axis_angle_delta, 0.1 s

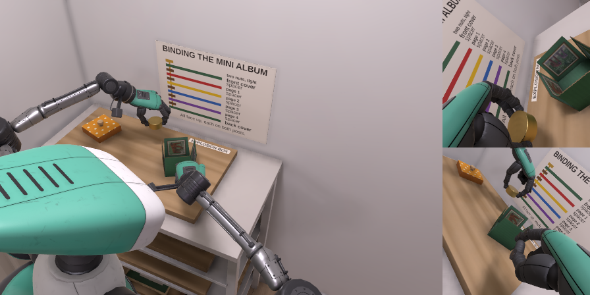R 426 178 122, 13 21 -97, 52 82 25, 0, tips 32 78 94, 29 110 122, 6 40 64, -10 38 59, -22 38 54. L 522 472 138, 23 13 -97, -85 51 -13, 40, tips 15 -16 124, 24 -71 126, 7 -71 126, -10 -43 56, -22 -42 51. Base. Camera 15 -431 925, 50 56 -66, 76 -65 2

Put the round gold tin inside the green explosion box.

right thumb: 0.0 0.0 0.0; index: 0.0 0.0 0.0; middle: 0.0 0.0 0.0; ring: 0.0 0.0 0.0; little: 0.0 0.0 0.0
left position: 0.0 -4.5 0.3; rotation: -0.54 0.27 -0.80 0.3; gripper: 2.5; thumb: 0.1 -1.7 -0.3; index: -0.2 0.8 -0.2; middle: 0.0 0.9 -0.3; ring: 0.0 0.0 0.0; little: 0.1 0.1 0.1
base: 0.0 0.0 0.0
